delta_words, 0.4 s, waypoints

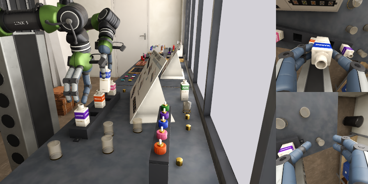R -187 196 541, -7 90 -43, -17 -43 -89, 52, tips 0 -35 145, 12 34 146, -12 34 146. L -145 177 785, -8 100 -4, -4 -4 -100, 35, tips 0 25 144, 12 -26 146, -12 -26 146. Base. Camera 377, -1 32 95, 100 2 0

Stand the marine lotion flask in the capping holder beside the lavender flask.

R right 0 open 1t500500500i500500500m500500500 L left 59 down 68 near 54 tipaway 2 cw 8 tipright 5 close 15t500485495i500513497m500513497 B500500500
